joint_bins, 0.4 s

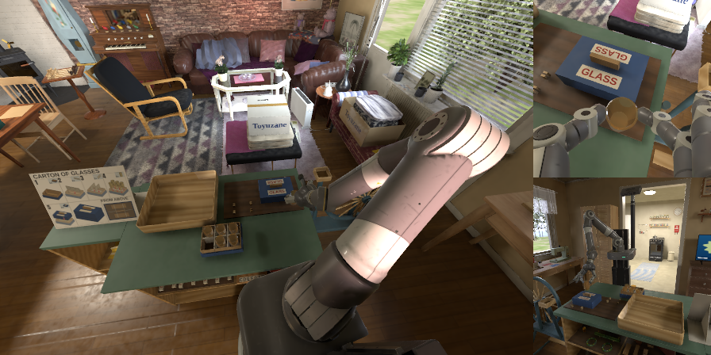R joints 71 42 37 140 -14 -29 64, 521 -185 138, 67 7 -74, 13 -99 3, 39, tips 0 -33 176, 30 104 173, 0 29 178, -30 103 173. Torso joints 866. Base. Camera 18 112 916, 63 -19 -75, -29 -96 -1

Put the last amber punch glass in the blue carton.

181 153 176 117 35 197 114 41 128 128 128 128 128 128 128 128 128 128 127 129 128 128 128 128
